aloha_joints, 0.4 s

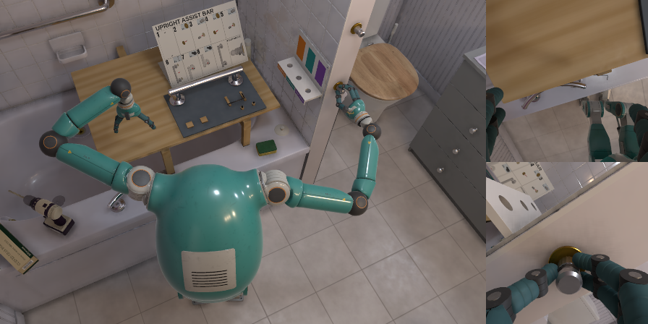R joints -1 69 50 92 -38 39 145, 520 -569 1017, 93 37 2, 16 -46 87, 15, tips 0 -17 146, 12 14 146, -12 16 147. L joints 127 99 -69 123 -64 100 -34, 398 292 973, 0 0 -100, 1 -100 0, 126, tips 0 75 145, 12 -74 147, -12 -74 147. Torso joints 340. Base. Camera -623 -63 2329, 52 -5 -85, -6 -100 2
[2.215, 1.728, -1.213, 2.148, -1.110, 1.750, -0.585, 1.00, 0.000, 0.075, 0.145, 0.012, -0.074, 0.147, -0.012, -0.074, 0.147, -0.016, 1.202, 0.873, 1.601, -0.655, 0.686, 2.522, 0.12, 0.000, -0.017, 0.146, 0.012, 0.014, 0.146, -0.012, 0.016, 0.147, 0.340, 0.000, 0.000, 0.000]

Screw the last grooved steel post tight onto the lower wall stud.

[2.215, 1.728, -1.213, 2.148, -1.110, 1.750, -0.585, 1.00, 0.000, 0.075, 0.145, 0.012, -0.074, 0.147, -0.012, -0.074, 0.147, -0.010, 1.201, 0.870, 1.600, -0.659, 0.687, 2.515, 0.19, 0.000, -0.021, 0.146, 0.012, 0.018, 0.146, -0.012, 0.021, 0.147, 0.340, 0.000, 0.000, 0.000]
